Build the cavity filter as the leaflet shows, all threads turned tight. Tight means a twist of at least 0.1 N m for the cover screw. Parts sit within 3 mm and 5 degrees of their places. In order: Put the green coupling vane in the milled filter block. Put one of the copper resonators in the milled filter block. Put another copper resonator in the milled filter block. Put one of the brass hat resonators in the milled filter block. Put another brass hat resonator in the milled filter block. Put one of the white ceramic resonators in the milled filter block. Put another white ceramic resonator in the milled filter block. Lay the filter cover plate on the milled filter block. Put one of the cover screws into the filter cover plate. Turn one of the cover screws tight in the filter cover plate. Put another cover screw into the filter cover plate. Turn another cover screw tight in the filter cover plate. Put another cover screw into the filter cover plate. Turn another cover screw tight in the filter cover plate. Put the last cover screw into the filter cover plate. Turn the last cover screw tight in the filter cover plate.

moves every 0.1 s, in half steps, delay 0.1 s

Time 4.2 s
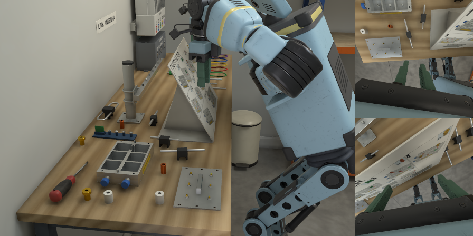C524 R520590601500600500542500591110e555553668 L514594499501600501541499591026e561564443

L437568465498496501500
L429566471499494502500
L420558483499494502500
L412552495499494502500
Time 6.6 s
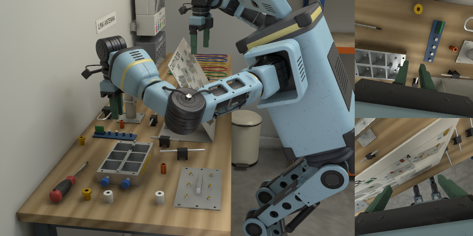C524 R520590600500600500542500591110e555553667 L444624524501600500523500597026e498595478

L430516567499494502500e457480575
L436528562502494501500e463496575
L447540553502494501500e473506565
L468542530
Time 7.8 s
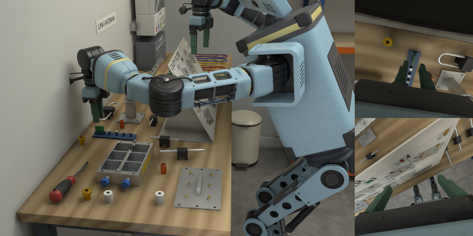C524 R520590601500600500542500591110e555553668 L430638539500600500518500598026e490596495

L500530500
L502528501
L500522500
L501514498
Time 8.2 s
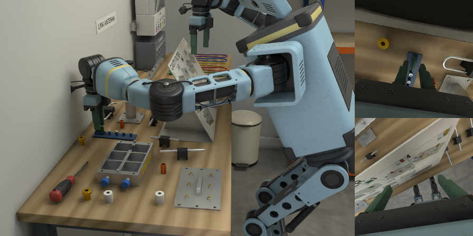C524 R520590601500600500542500591110e555553668 L430644539500600500518500598026e491599494

hold
L500500500
L499498502500500500474
hold
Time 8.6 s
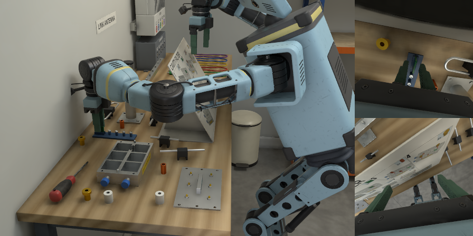C524 R520590601500600500542500591110e555553667 L430645539500600500518500598022e491599494

L500500500
hold
hold
hold
L500486500
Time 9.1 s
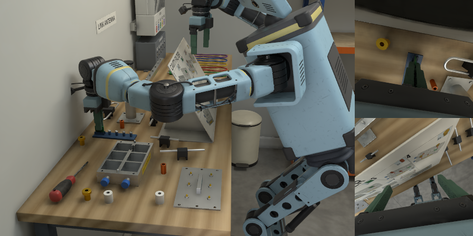C524 R520590601500600500542500591110e555553667 L430644539500600500518500598003e491599494

L501470498
L509446490
L516434480500496500500
L523448471500474500500
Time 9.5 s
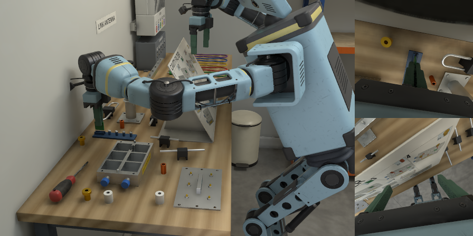C524 R520590601500600500542500591110e555553667 L431636537500600500518500598003e491595492

L529476465500448500500
L539494453500432500500
L549500441501426498500
L554500437501424498500
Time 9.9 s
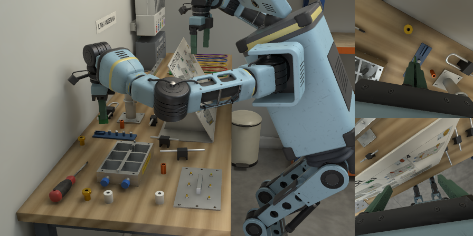C524 R520590601500600500542500591110e555553668 L438631528499600500477500597003e497595479

L555500435500422500500
L555502435500422500500
L557500433501422498500
L555500435501422498500
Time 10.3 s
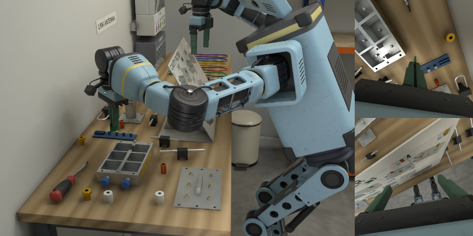C524 R520590601500600500542500591110e555553668 L450631514498600499427499569003e509594464

L552502436500424500500
L542504450500436500500
L531506465502452501500
L518516480501474498500
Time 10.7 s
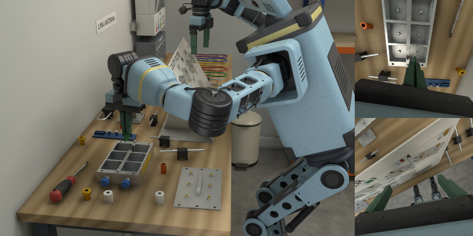C524 R520590600500600500542500591110e555553668 L461631502498600499403498523003e521590454

L509524490
L504518495500498500500
hold
L500500500
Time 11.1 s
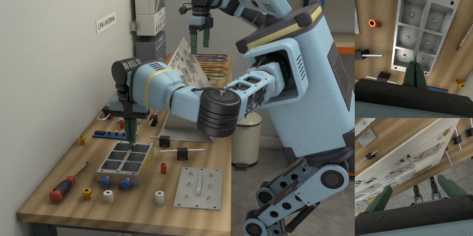C524 R520590601500600500542500591110e555553668 L463635499498600499401498515003e523590453

hold
hold
L500504500
L499510502
L499512502
